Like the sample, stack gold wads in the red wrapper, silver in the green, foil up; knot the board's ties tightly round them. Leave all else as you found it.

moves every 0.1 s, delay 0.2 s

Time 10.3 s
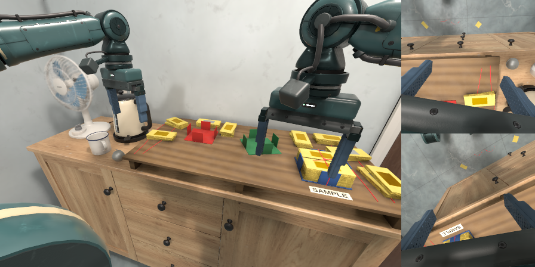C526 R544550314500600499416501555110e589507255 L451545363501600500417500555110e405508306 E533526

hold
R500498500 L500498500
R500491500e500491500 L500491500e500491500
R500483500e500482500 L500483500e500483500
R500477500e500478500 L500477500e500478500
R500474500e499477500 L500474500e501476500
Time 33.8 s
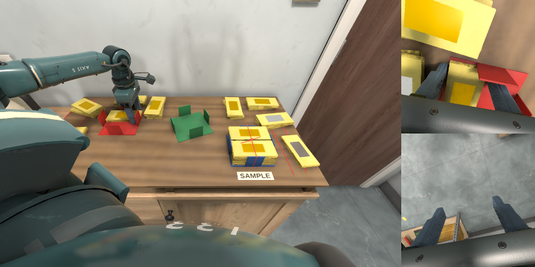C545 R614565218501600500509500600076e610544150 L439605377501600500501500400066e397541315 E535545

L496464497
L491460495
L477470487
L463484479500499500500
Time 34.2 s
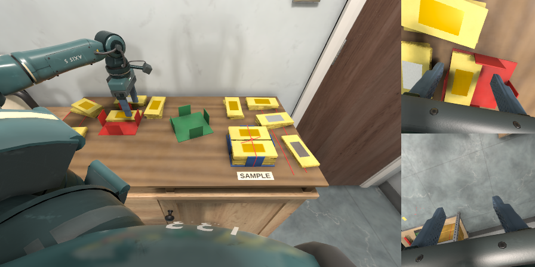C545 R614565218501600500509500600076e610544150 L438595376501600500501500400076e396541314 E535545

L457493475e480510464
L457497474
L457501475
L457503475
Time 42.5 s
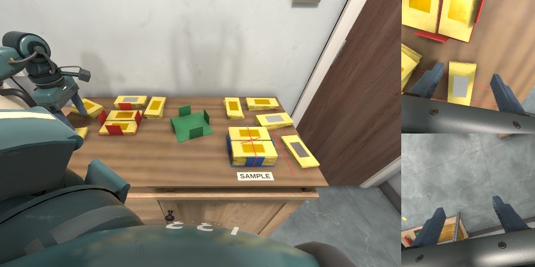C545 R615566218501600500509500600076e610544150 L402589351500600500506500400076e381545279 E535545

hold
hold
L500500500
L500502500500499500497
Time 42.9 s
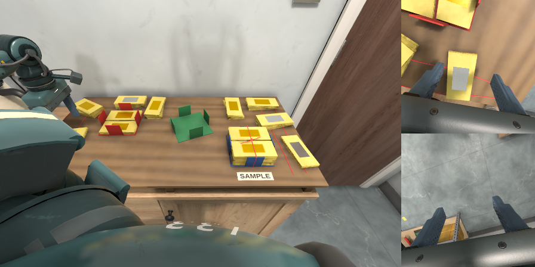C545 R614566217501600500509500600076e610544150 L398590350500600500506500400076e380544277 E535545

L499510502500497500500
L498519505500495500497
L498525507501494500500e501503505
L497528506501494500500e501506504
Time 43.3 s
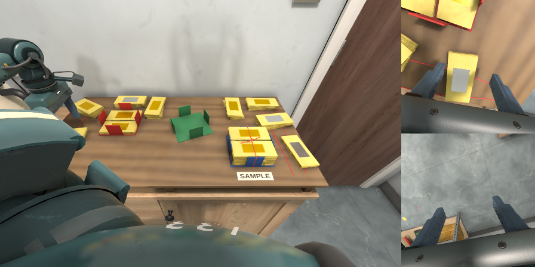C545 R614566218501600500509500600076e610544150 L398593350500600500509500400072e380544278 E535545

L498524504500496499500
L500517502
L500510500
hold
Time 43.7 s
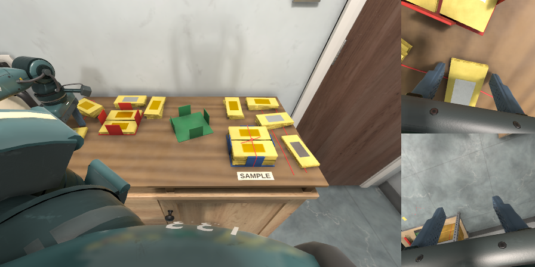C545 R614565217501600500509500600076e610544150 L397603352501600500516500401072e381546279 E535545

L500501500
L500500500500500500497
hold
L500500500500500500497
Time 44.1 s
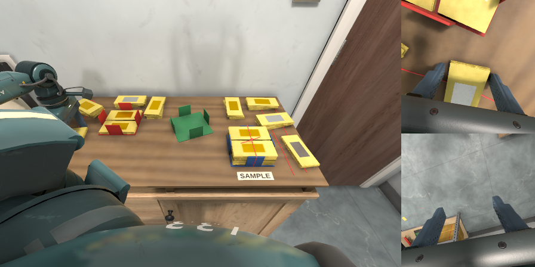C545 R614565218501600500509500600076e610544150 L397605353501600500516500401072e381545279 E535545

L500500500500500500497
hold
L500500500500500500497
hold
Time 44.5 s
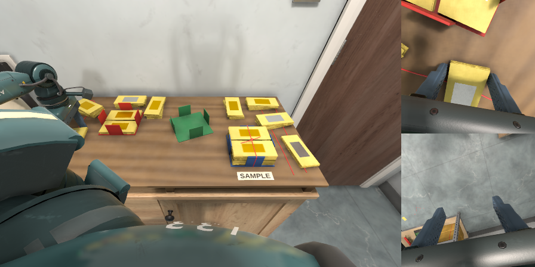C545 R614565218501600500509500600076e610544150 L397605353501600500516500401066e381545279 E535545

L500500500500500500497
hold
L500500500500500500497
hold
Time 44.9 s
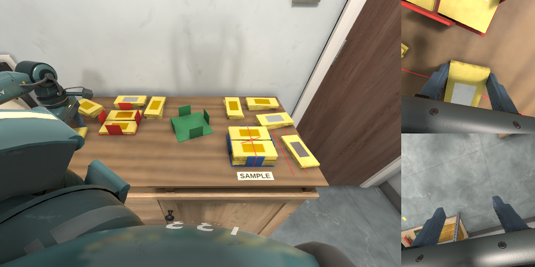C545 R614566218501600500509500600076e610544150 L397605353501600500516500401060e381545279 E535545

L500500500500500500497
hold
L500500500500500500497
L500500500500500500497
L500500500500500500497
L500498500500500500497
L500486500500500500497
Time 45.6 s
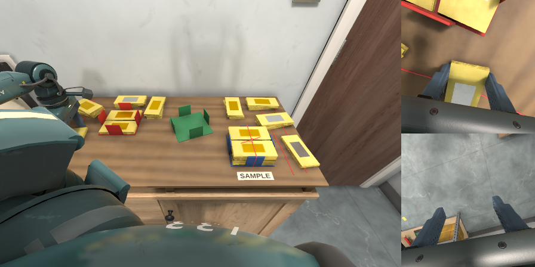C545 R614566218501600500509500600076e610544150 L397605353501600500516500401055e381545279 E535545

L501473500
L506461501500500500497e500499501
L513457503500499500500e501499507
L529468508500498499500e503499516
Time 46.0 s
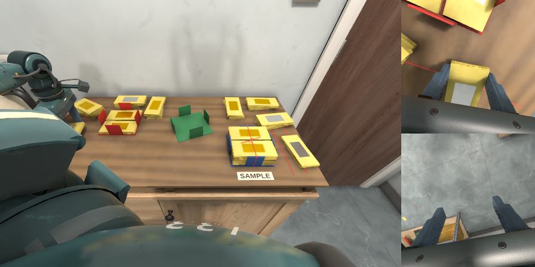C545 R614566218501600500509500600076e610544150 L397597353501600500516500401056e380545279 E535545

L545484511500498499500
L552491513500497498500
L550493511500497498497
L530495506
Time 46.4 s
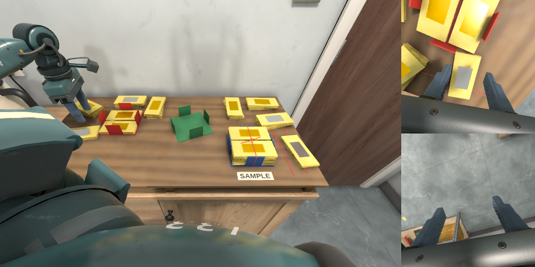C545 R614566218501600500509500600076e610544150 L412586356502600501519500402052e382544286 E535545

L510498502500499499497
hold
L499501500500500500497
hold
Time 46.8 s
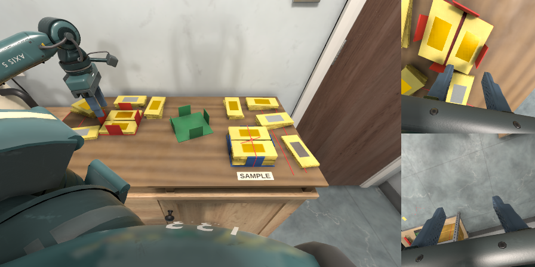C545 R614566218501600500509500600076e610544150 L423584358504600501522500402046e384543294 E535545

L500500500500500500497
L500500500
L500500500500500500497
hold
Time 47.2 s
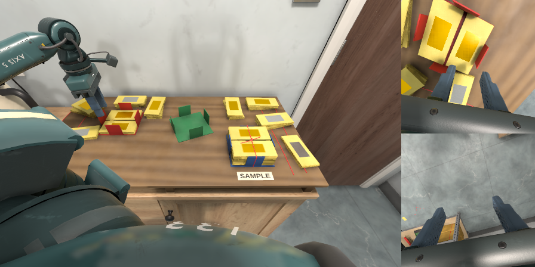C545 R614566218501600500509500600076e610544150 L422584358504600501522500402040e384543294 E535545

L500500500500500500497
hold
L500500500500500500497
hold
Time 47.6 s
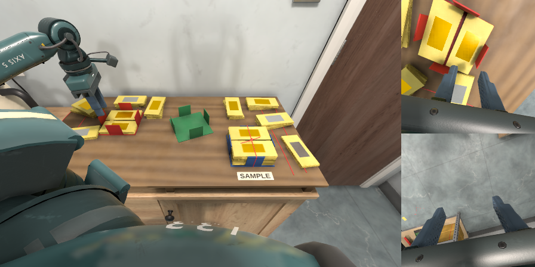C545 R614566218501600500509500600076e610544150 L422584358504600501522500402034e384543294 E535545

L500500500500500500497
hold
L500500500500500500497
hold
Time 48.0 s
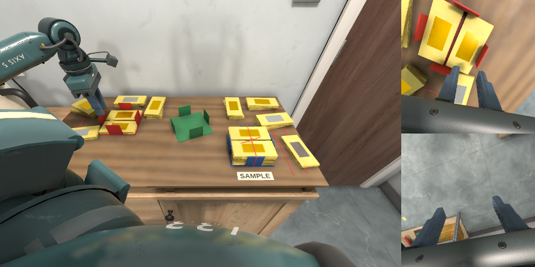C545 R614566218501600500509500600076e610544150 L422584358504600501522500402028e384543294 E535545

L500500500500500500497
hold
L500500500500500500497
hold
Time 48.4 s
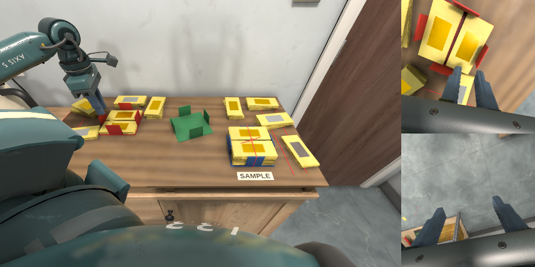C545 R614566218501600500509500600076e610544150 L422584358504600501522500402022e384543294 E535545

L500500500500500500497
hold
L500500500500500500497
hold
